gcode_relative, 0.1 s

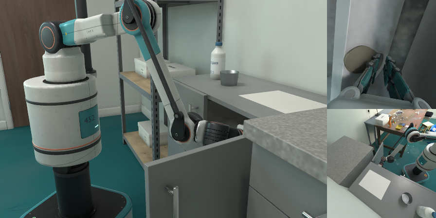R 860 57 27, 61 72 -32, 21 25 95, 20. Camera 891 -923 443, -39 87 -30, 91 40 -2

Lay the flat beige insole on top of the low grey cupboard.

G91 G1 X-2.7 Y-2.4 Z-0.6 A-0.4 B0.4 C0.3 S20.4
